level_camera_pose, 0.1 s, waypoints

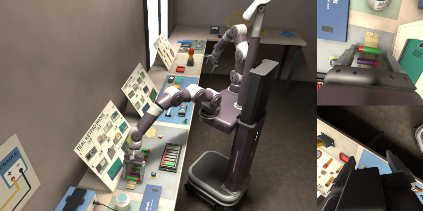R 427 850 1824, -13 91 38, 33 40 -85, 94. L -152 965 778, -9 91 -41, -97 1 23, 82. Base. Camera 1795, -1 56 83, 100 2 0
R607713706487591538533540415094 L462741444491591459403501523082 B500500500

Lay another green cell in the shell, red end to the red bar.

R607712706 L462741444491591459403501523024
